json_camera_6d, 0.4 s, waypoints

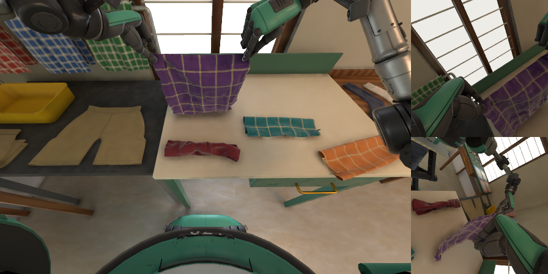R 118 -228 384, -24 28 93, -90 30 -32, 0, tips 12 40 125, 16 52 126, 7 45 63, -10 43 56, -22 42 51. L -144 -226 382, 30 30 91, -17 95 -26, 0, tips 15 -41 124, 16 -54 126, 6 -45 63, -10 -43 56, -22 -42 51. Base. Head 0 48. Camera 1292, 0 -58 -82
{"right": {"position": [0.118, -0.228, 0.384], "rotation": [0.362, 0.915, -0.179, -0.902, 0.295, -0.316], "gripper": 0.000, "thumb": [0.012, 0.040, 0.125], "index": [0.016, 0.052, 0.126], "middle": [0.007, 0.045, 0.063], "ring": [-0.010, 0.043, 0.056], "little": [-0.022, 0.042, 0.051]}, "left": {"position": [-0.144, -0.226, 0.382], "rotation": [0.940, 0.074, -0.332, -0.168, 0.950, -0.264], "gripper": 0.000, "thumb": [0.015, -0.041, 0.124], "index": [0.016, -0.054, 0.126], "middle": [0.006, -0.045, 0.063], "ring": [-0.010, -0.043, 0.056], "little": [-0.022, -0.042, 0.051]}, "base": [0.000, 0.000, 0.000], "head": [0.001, 0.839]}

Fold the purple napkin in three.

{"right": {"position": [0.118, -0.188, 0.381], "rotation": [0.403, 0.893, -0.201, -0.891, 0.333, -0.308], "gripper": 0.000, "thumb": [0.016, 0.055, 0.120], "index": [0.018, 0.038, 0.120], "middle": [0.007, 0.045, 0.063], "ring": [-0.010, 0.043, 0.056], "little": [-0.021, 0.041, 0.051]}, "left": {"position": [-0.144, -0.186, 0.380], "rotation": [0.942, 0.058, -0.331, -0.169, 0.934, -0.315], "gripper": 0.000, "thumb": [0.016, -0.053, 0.120], "index": [0.018, -0.040, 0.121], "middle": [0.006, -0.045, 0.063], "ring": [-0.010, -0.043, 0.056], "little": [-0.021, -0.041, 0.051]}, "base": [0.000, 0.000, 0.000], "head": [0.001, 0.839]}
